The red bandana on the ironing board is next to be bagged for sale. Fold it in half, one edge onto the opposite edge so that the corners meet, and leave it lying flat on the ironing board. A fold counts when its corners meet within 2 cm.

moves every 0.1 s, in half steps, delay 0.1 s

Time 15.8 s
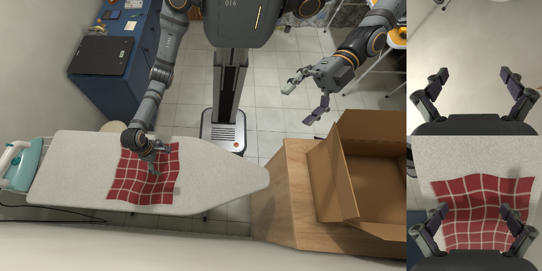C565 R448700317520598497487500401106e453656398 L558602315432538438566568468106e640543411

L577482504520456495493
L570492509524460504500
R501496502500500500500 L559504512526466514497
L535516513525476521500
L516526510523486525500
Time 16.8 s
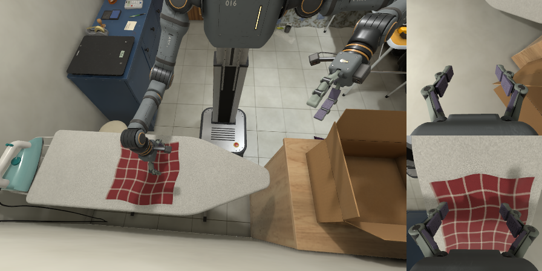C565 R448700317520598497487500401106e453656398 L570608316443547433555583511089e661598408

L468548502511500519497e433724452
R499500503 L465552496512498516500e395732450
L461554492516494515496
L457558487519490513500
L450562483525488511497
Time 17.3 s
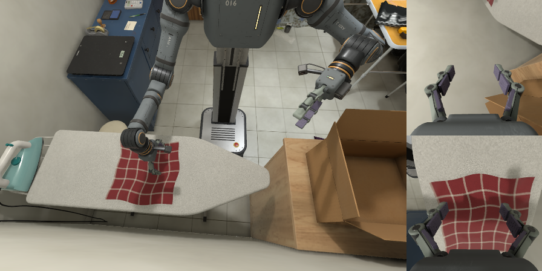C565 R448700317520598497487500401106e453656398 L563619315437545437544588520082e642642399

L445566481533488509500
L440572479541490507497
L434578478547492507500
L434582476550496503496
L435584475551500501500
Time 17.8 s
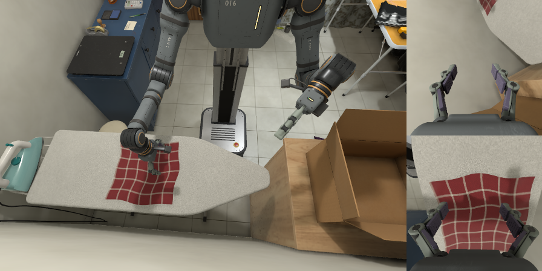C565 R448700317520598497487500401106e453656398 L552633310439556444537582543075e598663392

L437584474551504496497
L442586474550504494500
L447588476550504494497
L451590481550504494500
L456592485550502494500
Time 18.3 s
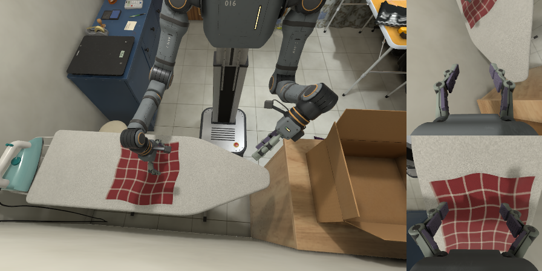C565 R448700317520598497487500401106e453656398 L541649305440572466539564566066e580660386

L461596492550502494500
L466600498549500497500
L474606506550500499500
L482610513549498501500
L490614522546498505500
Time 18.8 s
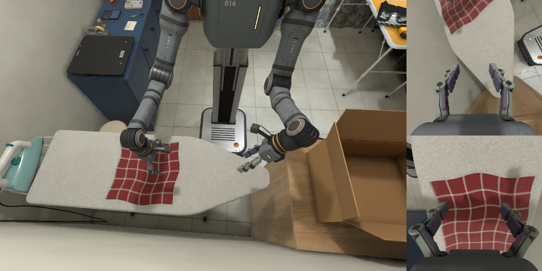C565 R448700317520598497487500401106e452656398 L532668303442581495543536583066e574655380

L499616531545496508500
L506612537541496512500
L512604541539494513500
L519596542535492514500
L520578537530490512500
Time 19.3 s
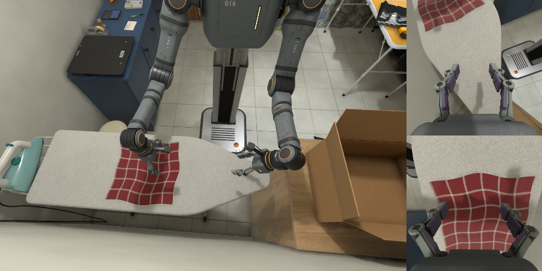C565 R448700317520598497487500401106e452656398 L531693309437575520540508591066e579655379

L514552526519492509500
hold
hold
L502500504
hold
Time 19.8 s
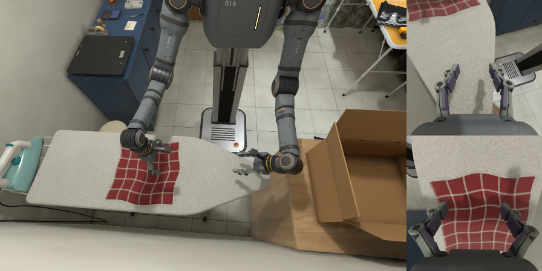C565 R448700317520598497487500401106e452656398 L533702313433569526536500593066e581656379

R503500501500500500460
R510520502500500500460
R517546503500500500460
R518564505
R515566504500500500460
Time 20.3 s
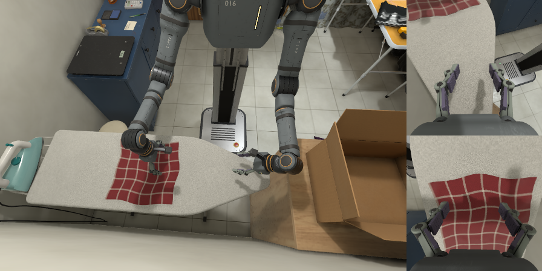C565 R449704317521598497487500401093e454657399 L534702313433569526536500593066e581656379

R508558503500500500464
R503546503
R502530504
hold
hold
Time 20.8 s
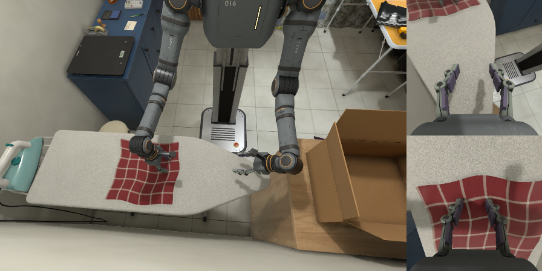C565 R450714317521598498487501401051e456658399 L533702313433569526536500593066e581656379

hold
hold
R514502496500502500500
R527504492500504500500
R545504483500506500500
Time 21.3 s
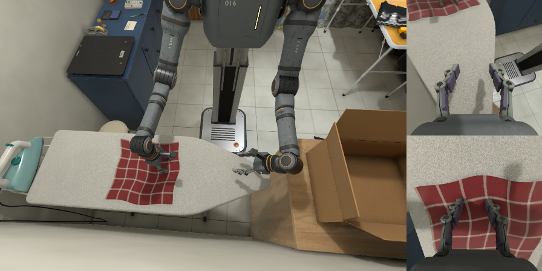C565 R451714317520598497486500401051e457658398 L533702313433569526536500593066e581656379

R557504480500508500500
R571504473499508498500
R581504469499510498500
R590504465501510497500
R594504465501512497500
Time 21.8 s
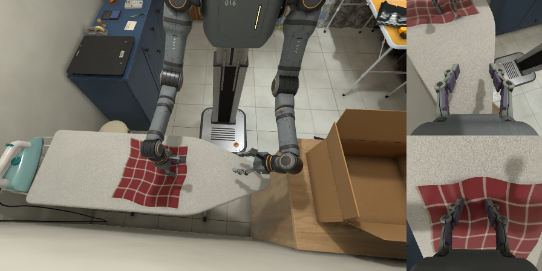C565 R462715312520598496481500402051e463658395 L533702313433570526536500593066e581656379

R596502464499512498497
R596502464499514498508
R596502464500514500500
R596502464500512500500
R596502464500512500500
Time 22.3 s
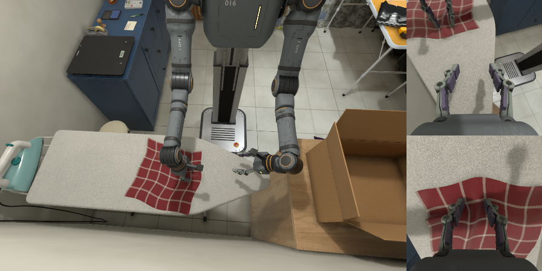C565 R481715304520598495472501404049e477655388 L533702313433570526536500593066e581656379

R598502463499512498500
R596502464499512498500
R592502466497512499500
R586502471499510498500
R576502474497510499500
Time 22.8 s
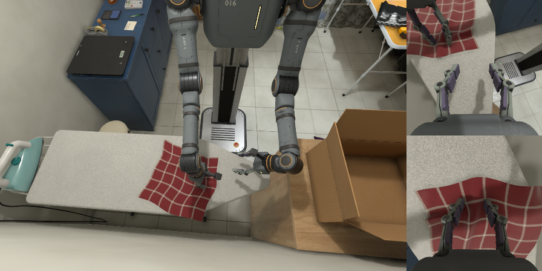C565 R496715297519598493465501406049e485650382 L534702313433570526536500593066e581656379

R562502478499508498500
R553502482499508498500
R535502490
R522502496
hold
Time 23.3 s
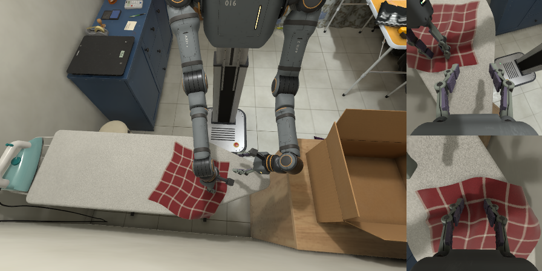C565 R507715292520598492460501408049e490644377 L534702313433569526536500593066e581656379

R505502502498500501500
hold
R502502504
hold
hold
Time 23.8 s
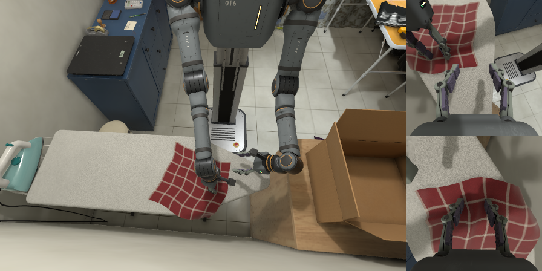C565 R508715292519598492460500408049e491644377 L534702313433569526536500593066e581656379

hold
R501478506
R496454511499502498504
R477440531498502496500 L497500503
R452442558498502496506 L494502505501502502500
R430458583497500495500 L490504507
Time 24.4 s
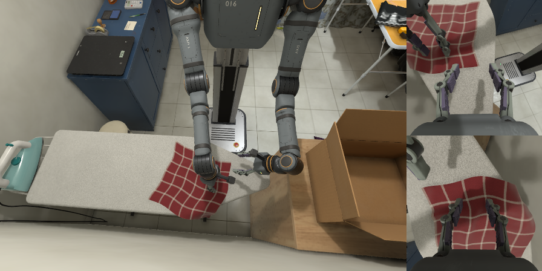C565 R505708295520598491459500409055e491650383 L533702313433569526536500593066e581656379

R417470596 L488506508
R410480601500500496500 L487508506500502500500
R408486602500500496504 L489508505
R408492605500500496500 L489508505498504501500
R406496606500500496503 L489508505
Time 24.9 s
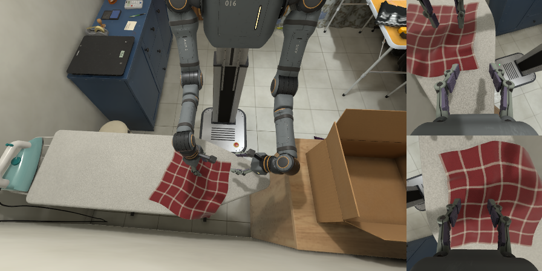C565 R490703312523597489459499409059e485661397 L531704314433569528537499593066e580655379

R408502605500500496500 L490508507
R408506602500500496500 L490508507500502500500
R413510598500500496500 L490506507
R418514593500500496504 L489506505500502500500
R422516589500500496500 L491506504
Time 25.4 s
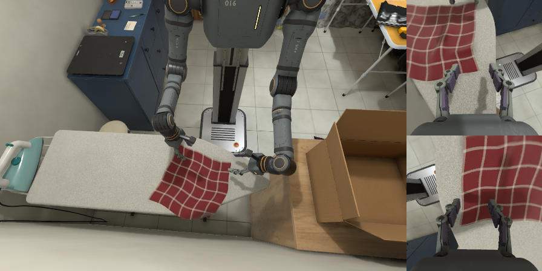C565 R471705334526596487458499409066e462667421 L529706315433568529539500592066e579655378

R431518580500500496500 L493506503500502500500
R452512558
R474506534
L502500504
hold
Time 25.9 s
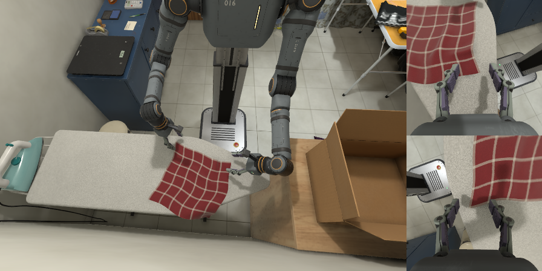C565 R462707345528595487458500409067e447663432 L528707315433569529540500592066e578654378

hold
hold
hold
hold
L499498503
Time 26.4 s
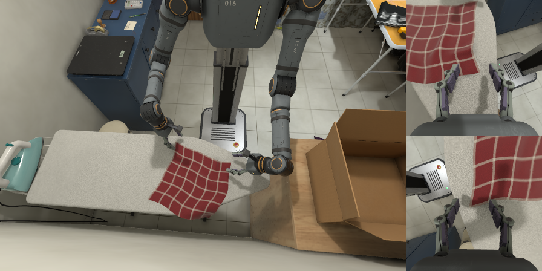C565 R462707345528595488458500409067e447663433 L528707315433568529540500592066e578654378

hold
hold
hold
R511506482502498504468 L481506498497502499468
R521514464502498508500 L464516493
R523524459 L460528490
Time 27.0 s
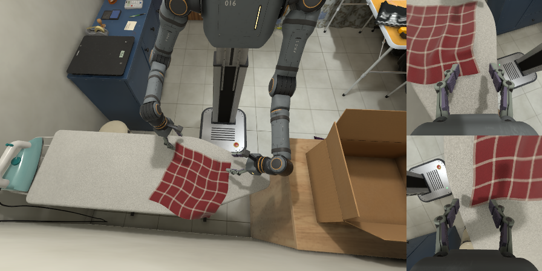C565 R462708344528595488459500409067e447663432 L527707315433569529540500592066e578654378

R519532469503498505500 L472534491499500498500
R510532484 L488534497
R506528495 L495528503
R503518503499500503500 L500518504
R502510504498500501492 L500510504497500499492
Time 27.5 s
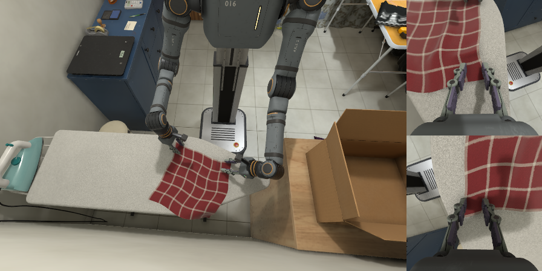C565 R465714338525596490460500408035e457667425 L521714313434569529541500591034e574649373

R501510502 L501508502
R500510500502500499490 L500508500499500498490
R499510498502500499490 L499508498500500500490
R498510496500500500490 L497508495500500500490
R497510495500500500490 L497508495500500500490
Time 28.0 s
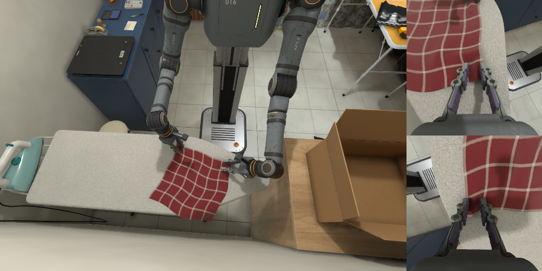C565 R465714338524596489460500408023e458667425 L521714313434569529541501591022e574648372

R498510496500502500491 L498508496499500498491
L499508498
R497508499 L500506500
R497508499502500499495 L500506500501498497495
R497508497
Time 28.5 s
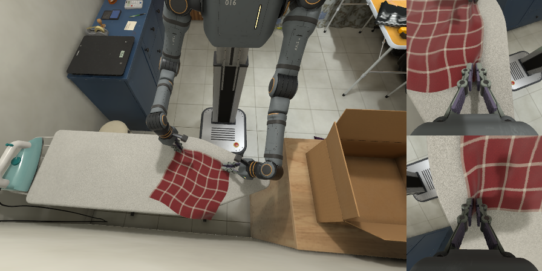C565 R465714337524596488459499409006e458667424 L521714312434569529541501591005e574646370

L500506500
hold
R498506501501500502500
hold
hold
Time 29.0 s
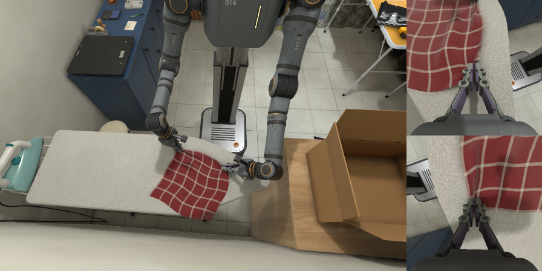C565 R465714337525596489460500409002e458666424 L521714312434569529541501591002e574646369

hold
R498482501498500501500 L502482504497500499500
R498456501496500502500 L502456504494500501500
R501422502495500503500 L502420504488500503500
R501396506493500503500 L502392510484500508500
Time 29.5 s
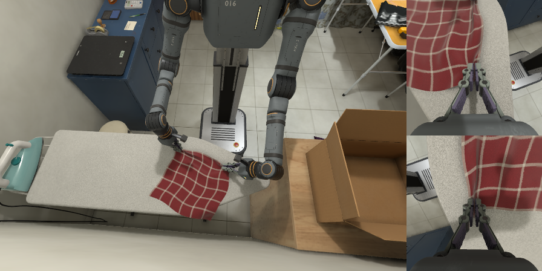C565 R464709336523596488460498409002e456666424 L520710311434570527540503591002e574651374

R502378508493500503500 L504376514480500509500
R502370508491500504500 L506368513479502512500
R501366506491500504500 L507364510477502513500
R501364506490498502500 L506362508477502513500
R499360507490498502500 L505360511475502514500
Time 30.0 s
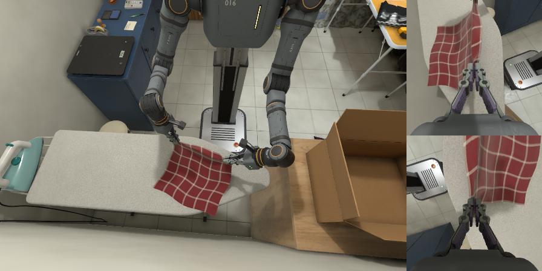C565 R464685337521596482460491409002e448662423 L521685313429569516540519590002e573657383

R499358512492498502500 L507356515475500514500
R498356514492498502500 L507354519475500514500
R498358519491498500500 L506356523477500513500
R498364523491498500500 L508362527478502515500
R496372529492498502500 L507370534480502514500
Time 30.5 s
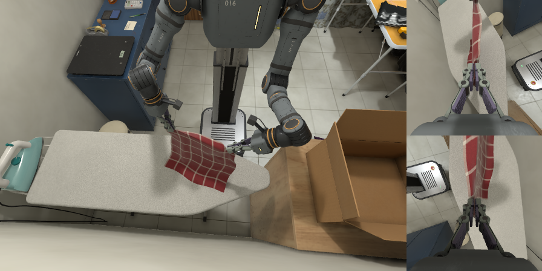C565 R464660339520595476461485409002e437655417 L522660315424565506537535586002e573658385

R495390542496496502500 L508390549482502517500
R494414554499496503500 L508414565484504518500
R490454551503496503500 L504456560491506518500
R487492535507498501500 L500492542497508512500
R484532503 L493534508501508506500
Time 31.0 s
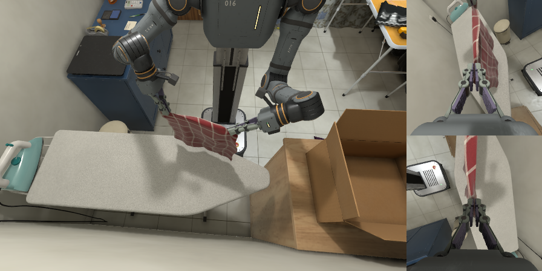C565 R462642348519595475463483409002e417634420 L522642325417556501534549580002e573660388

R482562471 L488562475503506501500
R478578444505502502500 L484578446
R474586430 L479584430500498496500
R470584421503502503500 L474582420498494492500
R467582419503502503500 L469580415498492490500
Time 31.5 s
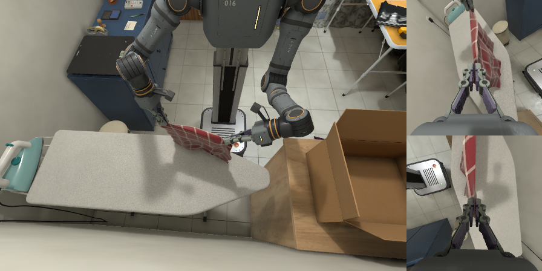C565 R458656338520596479463487408002e430648415 L518656316417556505536547580002e572659387

R464582413503502503500 L467578410497490488500
R463584407504502505500 L466580408496488486500
R465588406504500505500 L466586408495486485500
R467592410504500505500 L467588410495484485500
R469592415504500505500 L470590417497484484500
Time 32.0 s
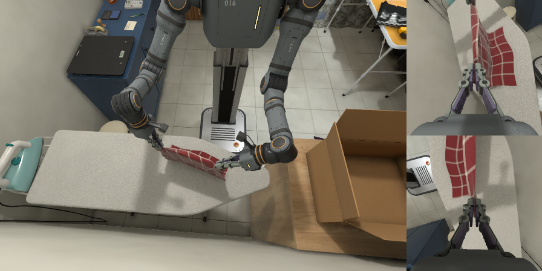C565 R450673319520596482462490408002e445654403 L510673298422562499535545582002e569652378

R471590423505500506500 L473588422497484484500
R473588429505502506500 L473584429496484482500
R475582437505500506500 L477578436497486484500
R483560455 L486556456496488486500
R491532476502500504500
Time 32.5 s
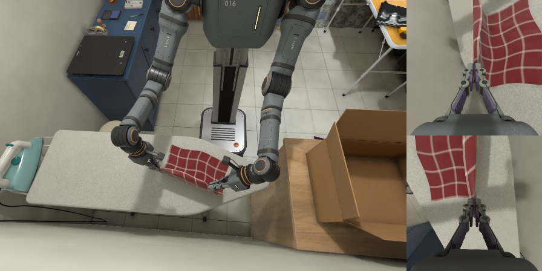C565 R445689306518597486462494408002e451652393 L504688284428569492532543585002e567643369

hold
L503498503499498498500
hold
R502500504
hold
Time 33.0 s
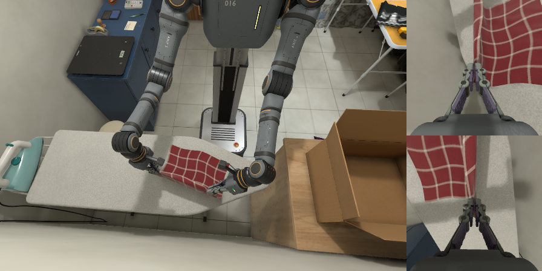C565 R444691304517598486462493408002e453650390 L503691283431571490531543585002e566639366

hold
hold
L506496504
R504502509 L508500507502500499500
R516520526502502499500 L521518521510502498500
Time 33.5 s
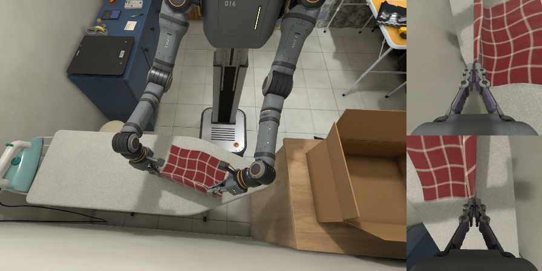C565 R444692304517598486462493408002e453650390 L503691282431571490531543585002e566639366

R529538548503502497500 L535536537519504498500
R539548574 L547546562529506495500
R544546594505500496500 L551544582532506494500
R545540607505500496500 L550538598534504493500
R542536610505500496500 L548536603533502491500
